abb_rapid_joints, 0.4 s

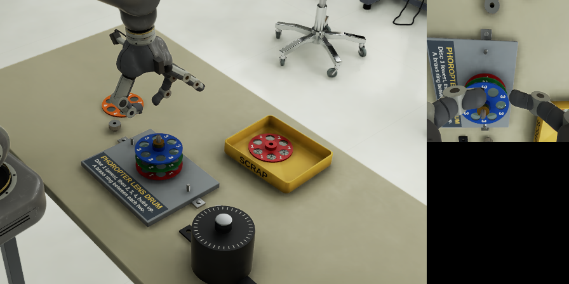R joints 3 -4 -10 125 -18 65 -24, 433 -92 130, 5 -1 -100, 99 -12 5, 28, tips 0 -27 158, 30 124 157, 0 25 161, -30 124 157. Torso joints 656. Camera -417 -1040 1043, 59 52 -62, 68 -73 3
MoveAbsJ [3.1,-3.7,-10.3,125.4,-18.4,64.7,-23.9], vmax, fine, tool0;
g_MoveTo 28.0;
Set_thumb [0.0,-26.7,157.6];
Set_index [30.3,124.3,157.3];
Set_middle [0.0,24.5,160.5];
Set_ring [-30.3,123.9,157.4];
Set_torso [655.8];

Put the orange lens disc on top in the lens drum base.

MoveAbsJ [-2.9,2.6,-3.8,124.1,-16.0,58.7,-9.8], vmax, fine, tool0;
Set_thumb [0.0,-26.6,157.7];
Set_index [30.3,124.2,157.4];
Set_middle [0.0,23.9,160.4];
